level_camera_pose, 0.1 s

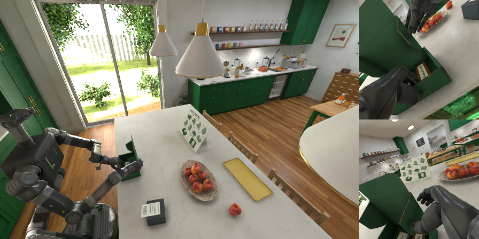R -355 871 809, -19 47 86, 96 -9 25, 53, tips 13 12 124, 21 81 125, 4 79 125, -13 81 122, -27 82 109. L -508 994 835, 15 99 5, -93 16 -34, 0, tips 14 -39 124, 21 -52 124, 4 -52 125, -12 -53 122, -28 -54 110. Base. Camera 1042, -1 53 85, 100 1 0
R411718452481547586596491525053t500500500i500500500m500500500r500500500l500500500 L373749459515599505407516466000t500500500i500500500m500500500r500500500l500500500 B500500500

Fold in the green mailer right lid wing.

R410715456481547586596491526045t502505500i500495500m500495500r500495500l500495500 L373751459515599505407515466000t503483494i500507497m500505498r500502499l501502499
